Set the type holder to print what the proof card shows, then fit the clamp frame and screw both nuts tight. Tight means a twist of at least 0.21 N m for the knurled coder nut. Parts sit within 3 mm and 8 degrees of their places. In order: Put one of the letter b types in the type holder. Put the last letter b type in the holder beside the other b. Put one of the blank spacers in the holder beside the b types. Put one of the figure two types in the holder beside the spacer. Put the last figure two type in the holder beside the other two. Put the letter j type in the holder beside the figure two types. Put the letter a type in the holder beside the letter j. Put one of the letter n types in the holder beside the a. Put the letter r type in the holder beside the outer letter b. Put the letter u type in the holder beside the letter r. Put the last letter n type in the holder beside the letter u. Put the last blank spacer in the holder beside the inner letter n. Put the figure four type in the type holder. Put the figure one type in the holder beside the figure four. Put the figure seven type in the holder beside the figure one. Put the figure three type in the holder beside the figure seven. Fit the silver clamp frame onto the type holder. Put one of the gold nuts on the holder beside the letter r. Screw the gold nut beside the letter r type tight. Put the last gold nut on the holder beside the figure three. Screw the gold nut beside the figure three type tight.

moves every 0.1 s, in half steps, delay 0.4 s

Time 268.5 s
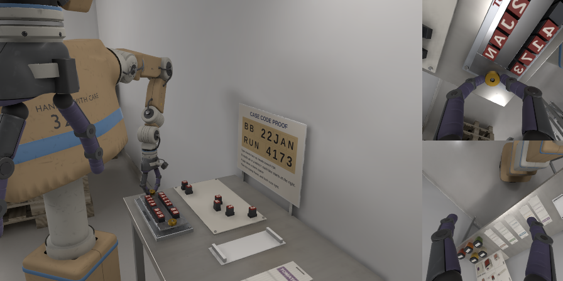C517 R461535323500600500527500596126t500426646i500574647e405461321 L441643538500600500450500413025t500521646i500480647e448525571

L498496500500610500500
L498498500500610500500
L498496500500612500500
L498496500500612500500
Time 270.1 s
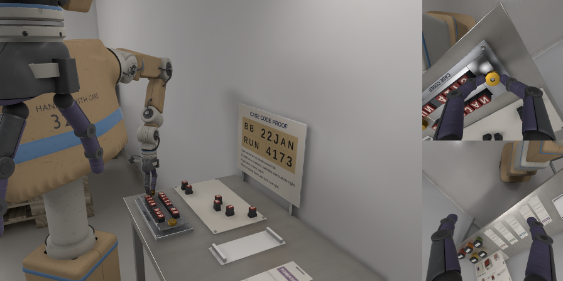C517 R461534323500600500527500596126t500426646i500574647e405461321 L441643539500600500523500597024t500521646i500480647e448525571

L500496498500612500500
L498496498500612498500
L498496498500612498500
L498496498500610500500
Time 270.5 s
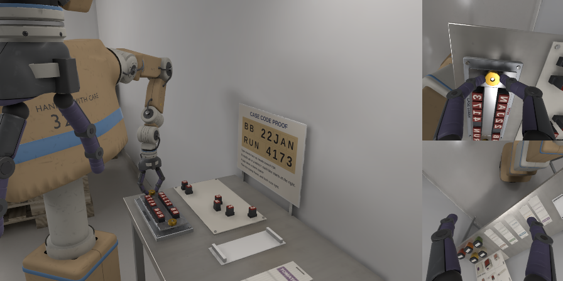C517 R461534323500600500527500596126t500426646i500574647e405461321 L441643539500600500592500538024t500520646i500480647e448525571

L498496498500610500500
L498496498500614498500
L498496498500610498500
L498496498500612500500
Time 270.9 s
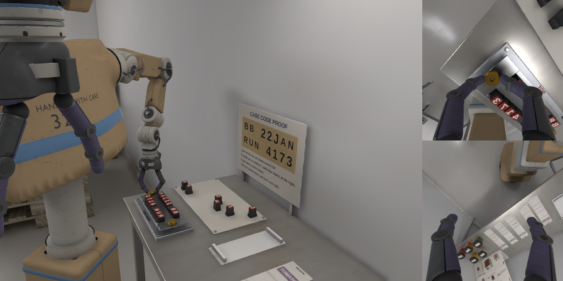C517 R461534323500600500527500596126t500426646i500574647e405461321 L441643539500600500591500458024t500520646i500480647e448525571

L498496498500604500500
L498496498500566498500
hold
L498496498500504500500
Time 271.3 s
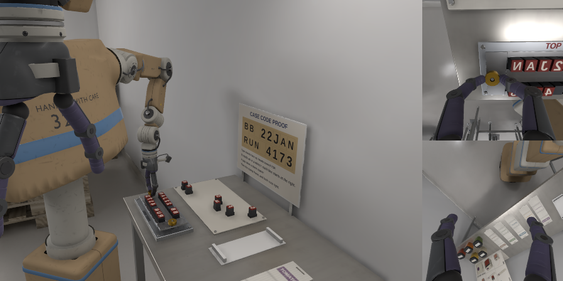C517 R461534323500600500527500596126t500426646i500574647e405461321 L441643538500600500529500404024t500520646i500480647e448525571

hold
hold
L498490498t500493498i500512496
L498486498500492500500t500498500i500504499
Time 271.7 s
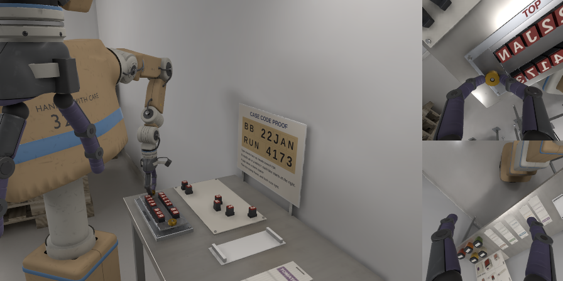C517 R461534323500600500527500596126t500426646i500574647e405461321 L441643538500600500489500401024t500520646i500480647e448525571

L498488500500450500500t500501500i500499500
L498494500500406500500t500504500i500496500
L496498499500386500500t500505500
L496498499500382500500t500503500i500496500
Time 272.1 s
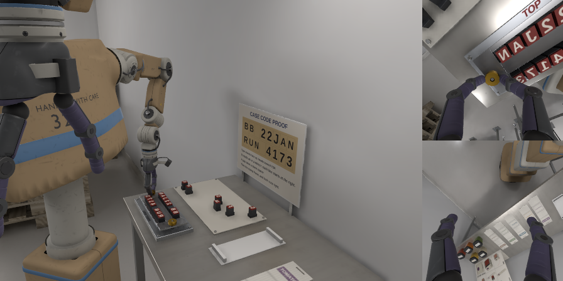C517 R461534323500600500527500596126t500426646i500574647e405461321 L441642538500600500490500400024t500520646i500479647e448524571

L498498498500382500500i500498500
L498498500500380500500t500501500
L498498500500380500500
L498498500500382500500i500501499
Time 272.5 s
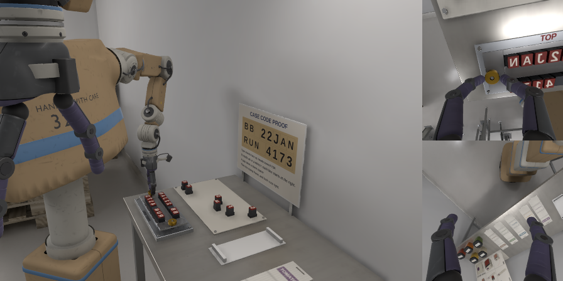C517 R461535323500600500527500596126t500426646i500574647e405461321 L441641538500600500554500416030t500524646i500476647e448524571

L498498498500382500500
L498498498500384500500
L498498498500384500500
L498496498500384500500
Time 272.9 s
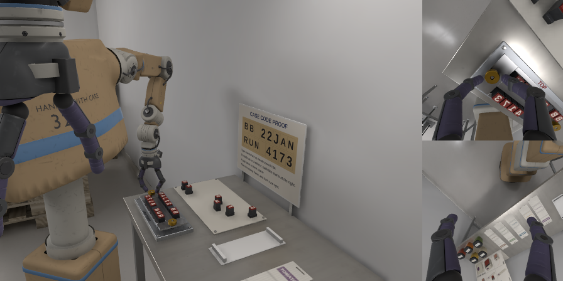C517 R461534323500600500527500596126t500426646i500574647e405461321 L441641538500600500600500490033t500525646i500475647e448524571

L498496500500382500500
L498498500500384500500
L498498498498384500500
L498498498498384500500
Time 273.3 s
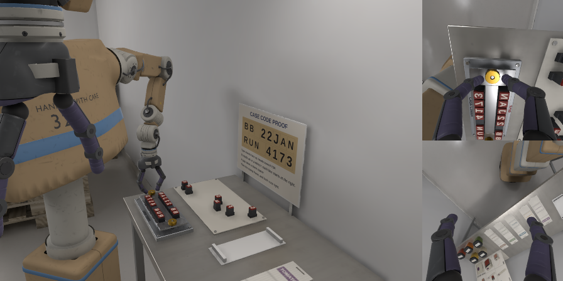C517 R461534323500600500527500596126t500426646i500574647e405461321 L441642538500600500571500571032t500525646i500476646e448524571

L498498500500380500500
L498498500500382502500
L498496498500382500500
L498496500500382500500
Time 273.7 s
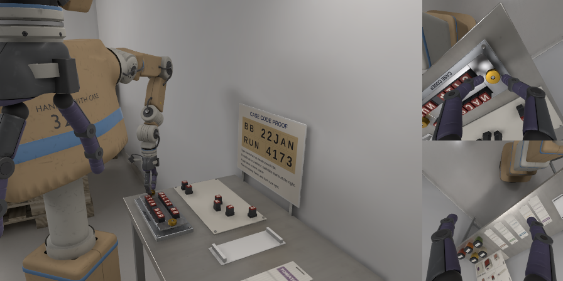C517 R461534323500600500527500596126t500426646i500574647e405461321 L441641538500600500502500600032t500525646i500476646e448524571

L496498501500384500500
L496498499500382500500
L498498498500382500500
L498498498500388500500
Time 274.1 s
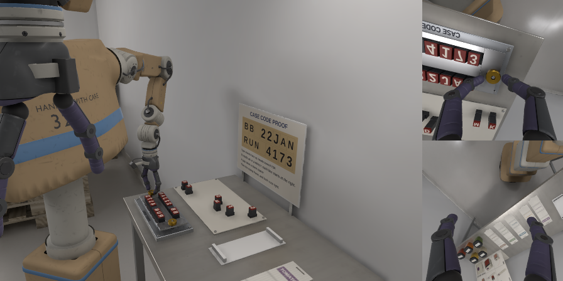C517 R461534323500600500527500596126t500426646i500574647e405461321 L441641538500600500423500564032t500525646i500476646e448524571

L498502500500408500500
L498506500500434500500
L498504500500466500500
L498500498
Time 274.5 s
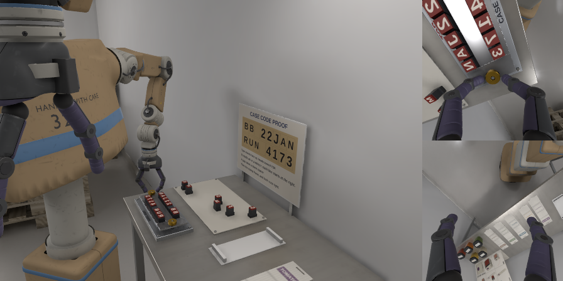C517 R461534323500600500527500596126t500426646i500574647e405461321 L441641538500600500404500471032t500525646i500476646e448524571

L498498498500498498500
hold
hold
hold
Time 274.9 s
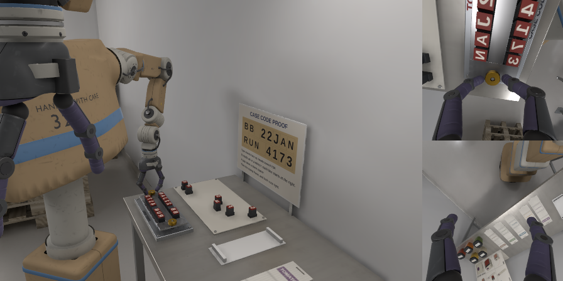C517 R461534323500600500527500596126t500426646i500574647e405461321 L441643539500600500424500435032t500525646i500476646e448525571

hold
L498498500
L498500500
hold
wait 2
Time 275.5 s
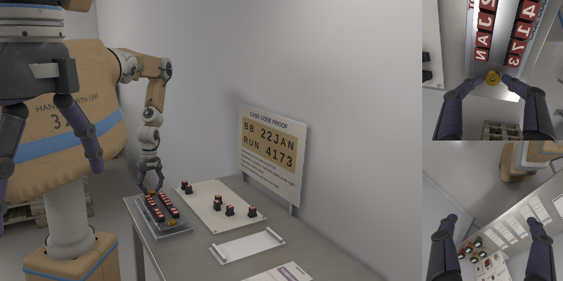C517 R461534323500600500527500596126t500426646i500574647e405461321 L441643538500600500424500435032t500525646i500476646e448525571

Lt500496500i500504500
hold
Lt500496500
Lt500499500i500501500
Lt500496498i500506498
Lt500492497i500512496
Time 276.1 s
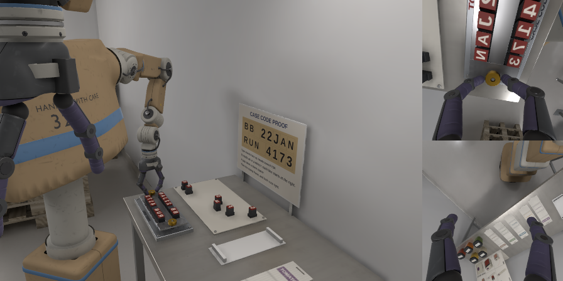C517 R461534323500600500527500596126t500426646i500574647e405461321 L441643539500600500424500435027t500523646i500478646e448525571

Lt500490497i500514495
Lt500491497i500513496
L498496498500526500500t500491497i500513496
L498496498500574500500
L498496498500608500500
L498496500500616500500
L498496500500620500500
L498496500500620500500
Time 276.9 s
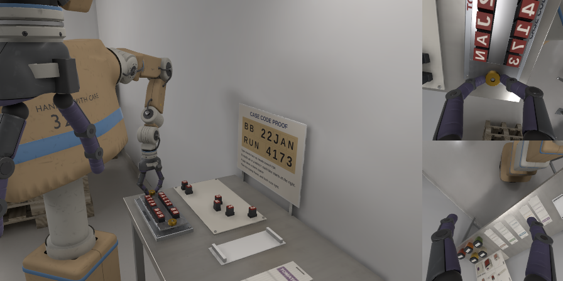C517 R461534323500600500527500596126t500426646i500574647e405461321 L441643538500600500415500448024t500521645i500480646e448525571

L498496500500618498500
L498496500500620498500
L498498498502620500500
L498496500502618500500
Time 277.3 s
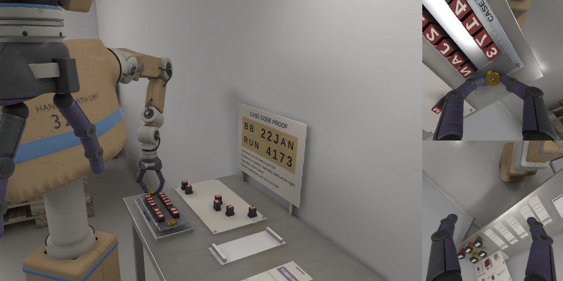C517 R461534323500600500527500596126t500426646i500574647e405461321 L441643538500600500405500532024t500521646i500480646e448525571

L498496500500618500500
L498496498500618500500
L498496498500592500500
L500498498500544498500
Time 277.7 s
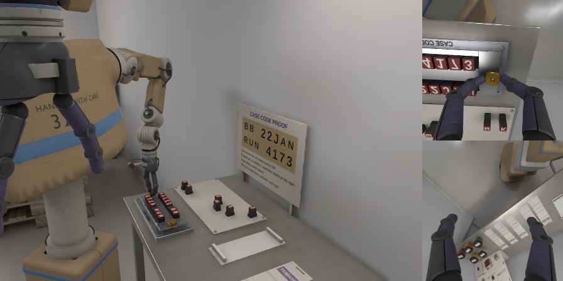C517 R461534323500600500527500596126t500426646i500574647e405461321 L441643538500600500466500594024t500521646i500480646e448525571

L498498498500492500500
hold
hold
hold
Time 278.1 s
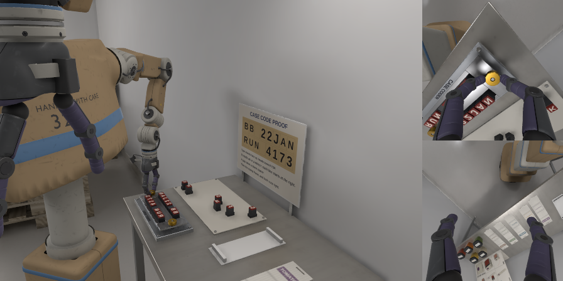C517 R461534323500600500527500596126t500426646i500574647e405461321 L441643539500600500538500593025t500521646i500480646e448525571

hold
L496490501t500493498i500511497
L496486501500502498500t500497499i500504499
L498488500500506498500t500501500i500499500
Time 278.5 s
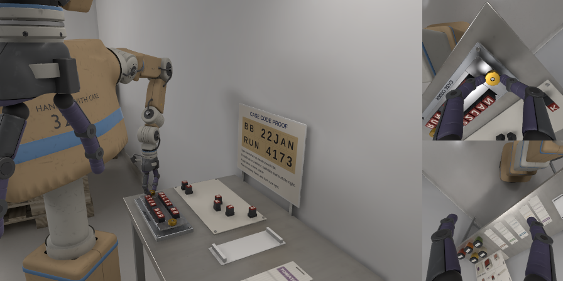C517 R461534323500600500527500596126t500426646i500574647e405461321 L441643538500600500531500595025t500521646i500480646e448525571

L500496500500512500500t500504500i500495500
L500506498500512500500t500504501
L498514498500508500500
Lt500502501i500498501
Lt500501500
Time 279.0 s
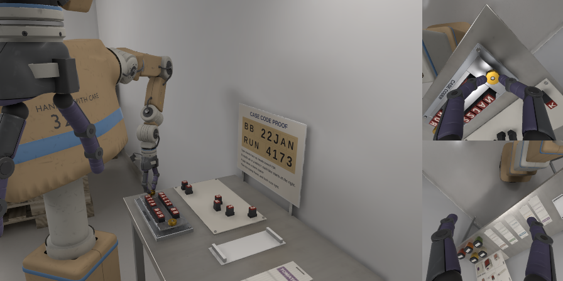C517 R461534323500600500527500596126t500426646i500574647e405461321 L440641539500600500533500594021t500519645i500482646e448524571

hold
hold
Lt500495500i500505500
Lt500496500
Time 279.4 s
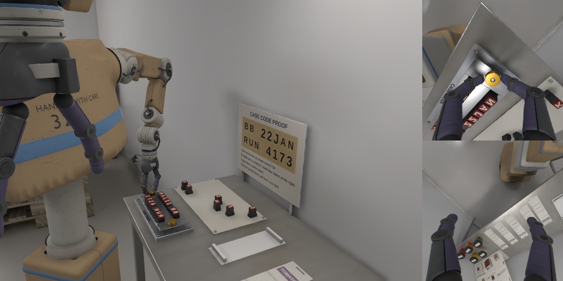C517 R461534323500600500527500596126t500426646i500574647e405461321 L441643539500600500539500592030t500524646i500477646e448526571

Lt500499500i500506500
Lt500495498i500508497
Lt500484494i500523490
Lt500474488i500536480
L498498500502510500500t500471486i500539477
L498498500502524500500i500539478
L498498498500532498500
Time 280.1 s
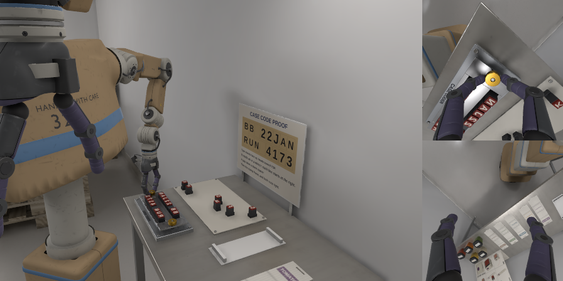C517 R461534323500600500527500596126t500426646i500574647e405461321 L441643538500600500539500592025t500522646i500480647e448526571

L498498498500536498500t500473487
L498498500500538500500
L498498500500538500500
L498496498500538500500
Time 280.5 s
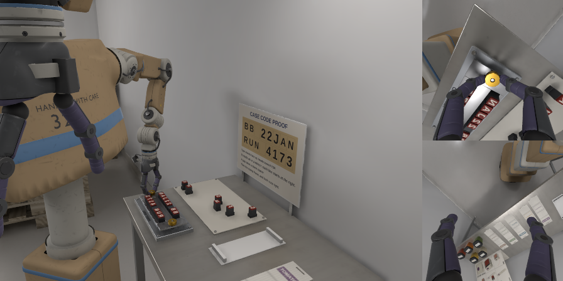C517 R461534323500600500527500596126t500426646i500574647e405461321 L441644539500600500552500586022t500520645i500481646e447526571

L498496498500538500500
L498498498500538500500
L498498498502538500500
L498496498502532500500
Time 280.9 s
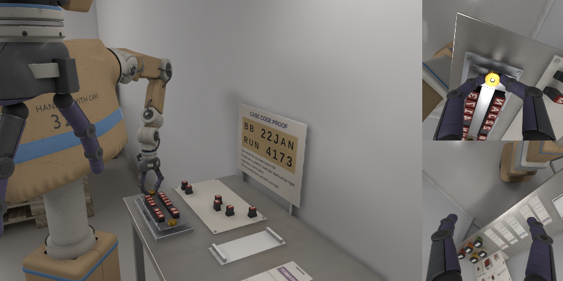C517 R461534323500600500527500596126t500426646i500574647e405461321 L441644539500600500574500568022t500520645i500481646e447526571

L498496500500522500500
L498498500500516500500
L498498500500514500500
L498496498500514498500
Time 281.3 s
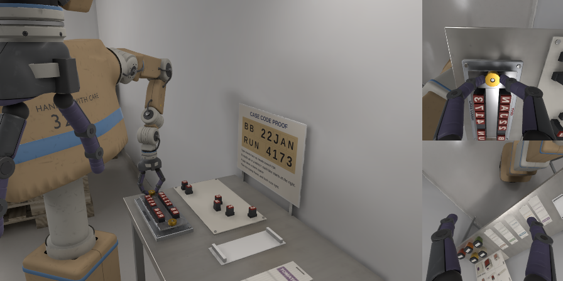C517 R461534323500600500527500596126t500426646i500574647e405461321 L441644539500600501589500546022t500520645i500481646e447526571

L498498498500514498500
L498498498500514500500
L498496500500514500500
L498498500500512500500
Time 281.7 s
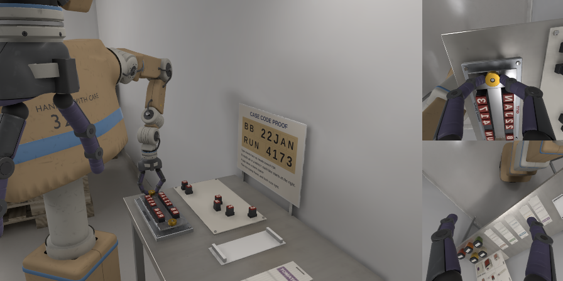C517 R461534323500600500527500596126t500426646i500574647e405461321 L441644539500600500593500538022t500520645i500481646e447526571

L498498500500514500500
L498496498500514500500
L498498498500514500500
L498498498500514500500
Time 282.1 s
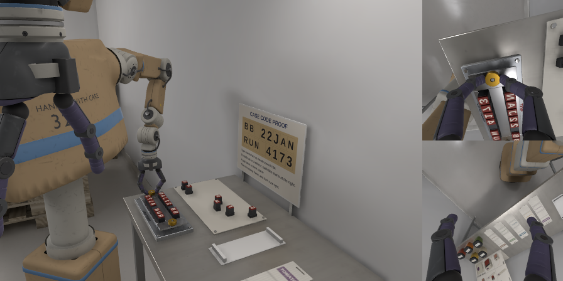C517 R461534323500600500527500596126t500426646i500574647e405461321 L441644539500600500596500529022t500520645i500481646e447526571

L498496498500514500500
L498498500502514500500
L498498500502514498500
L498496498500514498500
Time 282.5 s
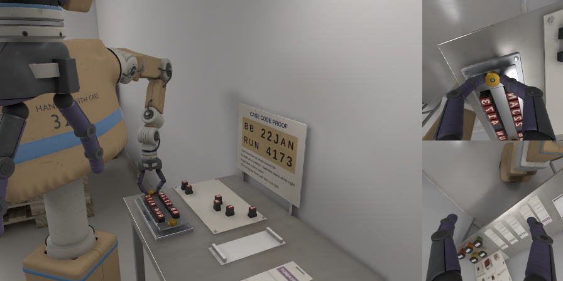C517 R461534323500600500527500596126t500426646i500574647e405461321 L441644539500600500598500520022t500520645i500481646e447526571

L498498500500514500500
L498498500500516500500
L498496498500516500500
L498498498500514500500
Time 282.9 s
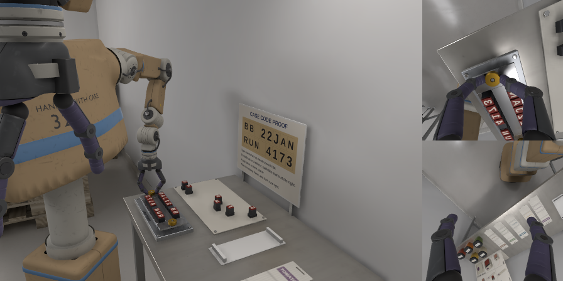C517 R461534323500600500527500596126t500426646i500574647e405461321 L441644539500600500599500511022t500520645i500481646e447526571

L498498500500496500500
hold
hold
hold
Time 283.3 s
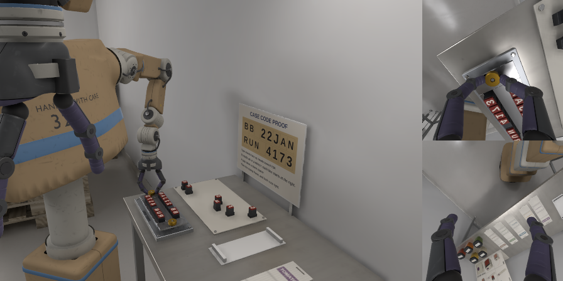C517 R461534323500600500527500596126t500426646i500574647e405461321 L441644539500600500600500501022t500520645i500481646e447526571

hold
Lt500485494i500524490
Lt500499500i500503500
Lt500502500i500498500
Lt500503500i500496500
Lt500503500
L498498498t500502500
Li500498500
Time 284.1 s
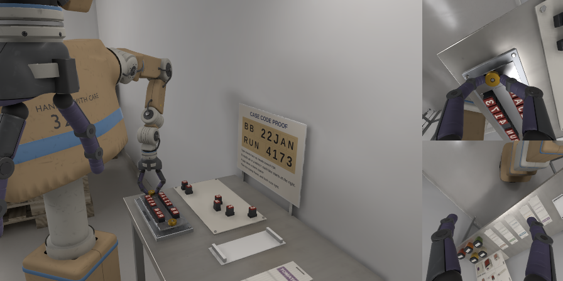C517 R461534323500600500527500596126t500426646i500574647e405461321 L441644539500600500600500506025t500521645i500480647e447526571

Lt500501500i500498500
L498490498t500502500
L498474498
L504464487500496500500i500499500
L513468465500486500500
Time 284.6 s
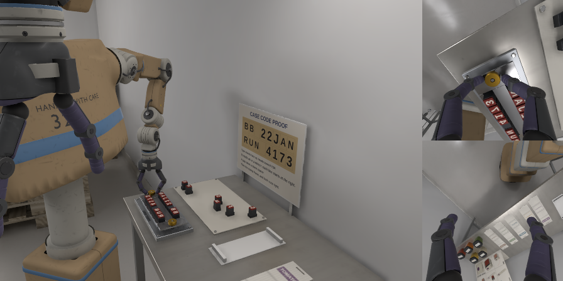C517 R461534323500600500527500596126t500426646i500574647e405461321 L441644539500600500600500505032t500525645i500475646e447526571

L527478438500472500500t500500501
L534488416500456500500
L540496404500444500500
L544498402500438500500
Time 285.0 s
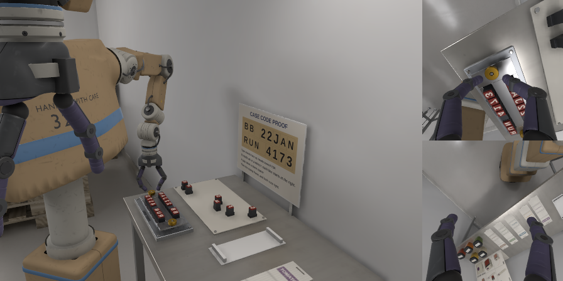C517 R461534323500600500527500596126t500426646i500574647e405461321 L442638535500600500600500510035t500526645i500474646e449522571

L548498401500432500500
L550498401502430502500e584614398
L548500401502436502500e616570384
L547500409504444499500e624522386
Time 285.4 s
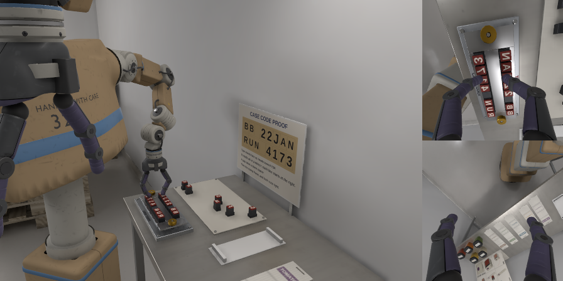C517 R461534323500600500527500596126t500426646i500574647e405461321 L450637518500600499591500541035t500526646i500474646e449534569

L541500419504452499500e605502392
L532504433502466502500e571494413
L521514451500476502500e545494438
L510526476500486500500e521498469
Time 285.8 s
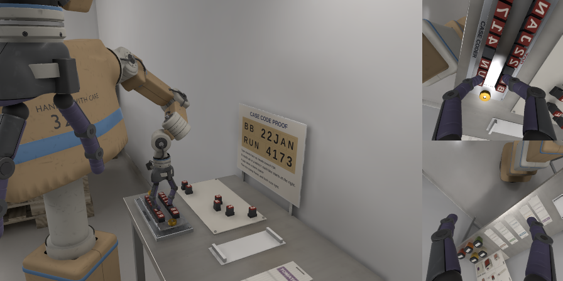C517 R461535323500600500527500596126t500426646i500574647e405461321 L462637494501600499557500582035t500526646i500474646e472556545

L501528494e506500489
L498520500e502496498
L498510502e502496500
hold
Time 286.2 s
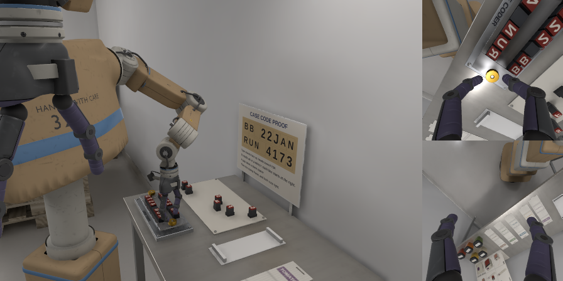C517 R461535323500600500527500596126t500426646i500574647e405461321 L468640484501600500540499592035t500526646i500474646e482556532

L498498500
hold
hold
Lt500494500i500505500
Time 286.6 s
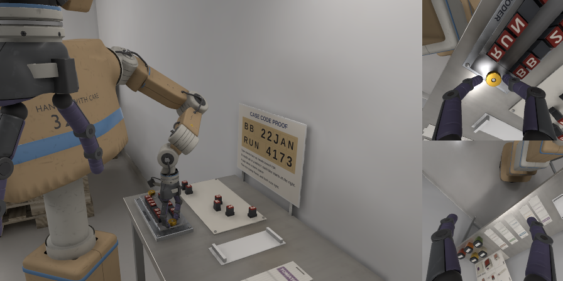C517 R461535323500600500527500596126t500426646i500574647e405461321 L468644484501600501540499592035t500526646i500474646e483555531

hold
Lt500497500i500505500
Lt500500499i500505500
Li500505500
Li500502500
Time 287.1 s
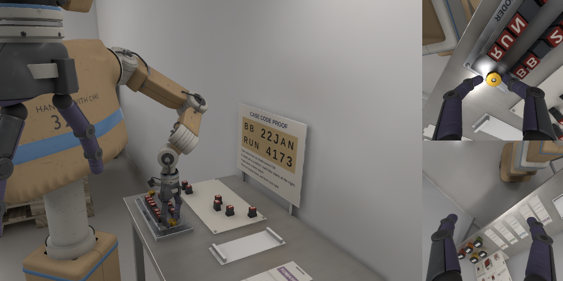C517 R461535323500600500527500596126t500426646i500574647e405461321 L468643484501600500540500592031t500524647i500476647e483555531

Lt500488496i500513495
Lt500476491i500527487
Lt500469485i500538477
Lt500470486
L498496500500506500500i500538478
L498496500500520500500
L498498502500532500500
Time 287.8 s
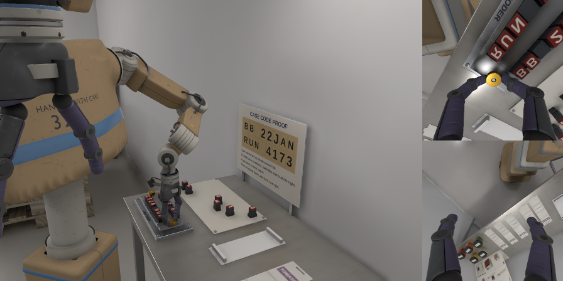C517 R461535323500600500527500596126t500426646i500574647e405461321 L468644484501600500540500592023t500521646i500482646e483555531

L498498502500534500500
L498496500500536500500
L498498500500538500500
L498498500500534500500
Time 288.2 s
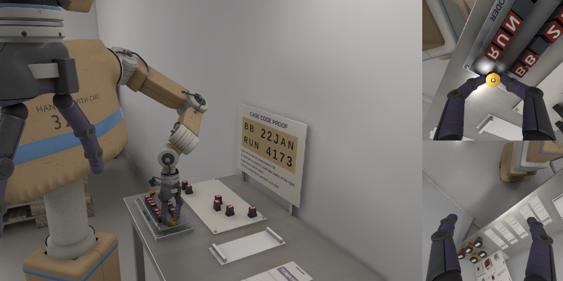C517 R461535323500600500527500596126t500426646i500574647e405461321 L468644484500600500552500585022t500521645i500482646e483555532

L498496500500524500500
L498498500500516500500
L498498500500514500500
L498496500500514500500
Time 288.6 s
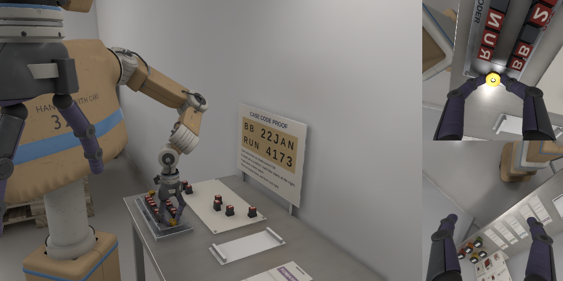C517 R461535323500600500527500596126t500426646i500574647e405461321 L468644484500600500570500571022t500521645i500482646e483555532

L498498500500514500500
L498498500500514500500
L498496500500514500500
L498498500500516500500
